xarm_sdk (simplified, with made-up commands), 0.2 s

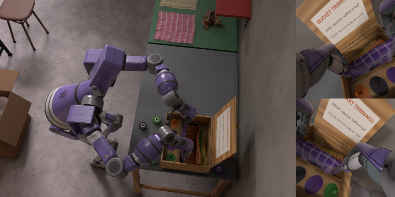R 622 -239 949, 1 0 -100, 100 0 1, 0, tips 15 39 126, 21 52 126, 4 49 127, -13 47 122. L 622 -64 947, 0 0 -100, -100 0 0, 0, tips 14 -43 122, 21 -54 126, 4 -58 124, -12 -51 122. Base. Camera 524 -868 2583, -7 49 -87, 99 14 -1
right.set_servo_cartesian([621.7, -239.4, 949.1, 179.7, 0.1, 90.0])
right.set_gripper_position(0)
right.move_thumb(15.1, 39.3, 125.6)
right.move_index(21.3, 52.0, 125.9)
right.move_middle(3.5, 49.5, 126.7)
right.move_ring(-12.6, 47.0, 121.8)
left.set_servo_cartesian([622.3, -64.2, 947.5, -180.0, 0.0, -89.9])
left.set_gripper_position(0)
left.move_thumb(13.9, -42.6, 122.5)
left.move_index(20.5, -53.6, 125.8)
left.move_middle(3.9, -58.2, 124.3)
left.move_ring(-12.5, -50.7, 122.0)
base.move(0.0, 0.0, 0.0)

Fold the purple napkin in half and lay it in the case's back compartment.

right.set_servo_cartesian([609.5, -239.2, 943.8, 179.8, 0.0, 90.1])
right.move_thumb(16.0, 54.4, 120.8)
right.move_index(20.4, 44.3, 123.0)
right.move_middle(4.5, 43.4, 123.7)
right.move_ring(-12.6, 47.7, 121.8)
left.set_servo_cartesian([610.0, -64.2, 942.6, -180.2, 0.0, -89.9])
left.move_thumb(16.1, -49.9, 119.7)
left.move_index(20.6, -44.6, 122.4)
left.move_middle(3.9, -58.9, 124.3)
base.move(0.1, 0.0, 0.0)
